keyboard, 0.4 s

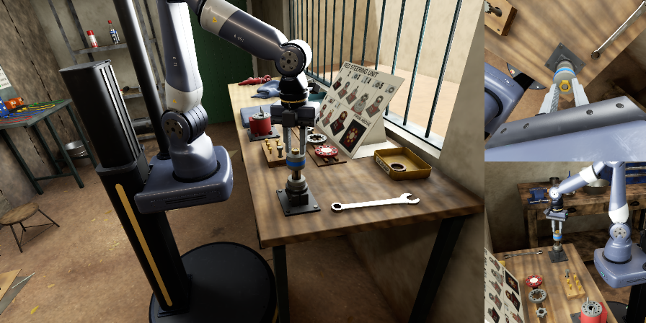R 102 314 607, 0 100 0, 87 0 -49, 28. Base. Camera 491, -6 48 87, 99 12 0

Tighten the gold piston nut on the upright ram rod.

> d1 q48
